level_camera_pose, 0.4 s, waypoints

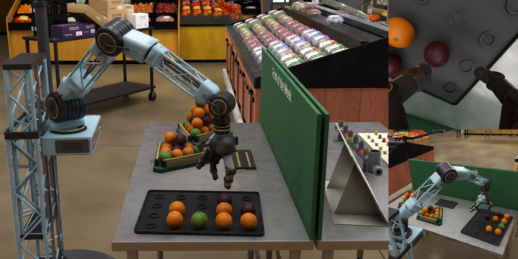R 94 740 1878, 0 100 0, -43 -1 90, 68, tips 0 -47 176, 30 122 159, 0 44 178, -30 122 160. Base. Camera 845, 0 28 96, 100 1 0
R523685719500600500457499590068t500500500i500500500m500500500r500500500 B500500500

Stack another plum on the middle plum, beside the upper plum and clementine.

R526688711500600500457500590068t500499500i500503497r500504496
